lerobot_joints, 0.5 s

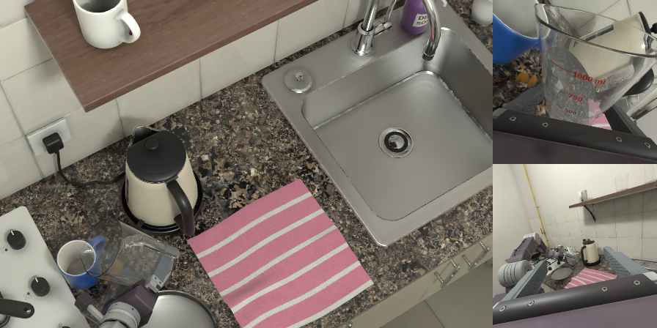R joints 28 8 123 71 105 44, 331 -58 424, 7 99 -7, 100 -7 3, 110. L joints 88 66 75 71 67 95, 303 642 84, 87 -2 -49, 37 -63 69, 107. Torso joints 745. Camera -172 377 1632, 43 7 -90, 24 -97 3
{"right_j1.pos": 27.9, "right_j2.pos": 7.7, "right_j3.pos": 123.0, "right_j4.pos": 71.1, "right_j5.pos": 104.9, "right_j6.pos": 44.3, "right_grip.pos": 100, "left_j1.pos": 88.1, "left_j2.pos": 66.0, "left_j3.pos": 75.1, "left_j4.pos": 70.9, "left_j5.pos": 67.3, "left_j6.pos": 94.8, "left_grip.pos": 97, "t1.pos": 745.3}

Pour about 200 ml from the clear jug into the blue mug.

{"right_j1.pos": 28.0, "right_j2.pos": 7.7, "right_j3.pos": 123.0, "right_j4.pos": 71.0, "right_j5.pos": 105.0, "right_j6.pos": 44.2, "right_grip.pos": 100, "left_j1.pos": 89.0, "left_j2.pos": 68.5, "left_j3.pos": 63.8, "left_j4.pos": 66.1, "left_j5.pos": 78.7, "left_j6.pos": 115.7, "left_grip.pos": 88, "t1.pos": 745.5}
